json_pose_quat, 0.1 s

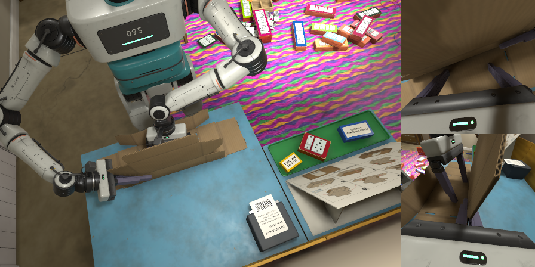R 469 -122 55, 2 85 -53, 100 -2 0, 7. L 433 -18 18, 31 -7 -95, -23 -97 0, 120. Base. Camera 811 48 917, -45 6 -89, 30 95 -9
{"right": {"position": [0.469, -0.122, 0.055], "rotation": [0.340, -0.624, -0.612, -0.347], "gripper": 0.007}, "left": {"position": [0.433, -0.018, 0.018], "rotation": [0.018, 0.981, -0.114, 0.158], "gripper": 0.120}, "base": [0.000, 0.000, 0.000]}

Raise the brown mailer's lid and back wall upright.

{"right": {"position": [0.469, -0.122, 0.053], "rotation": [0.341, -0.624, -0.612, -0.346], "gripper": 0.004}, "left": {"position": [0.434, -0.016, 0.007], "rotation": [0.018, 0.981, -0.111, 0.155]}}
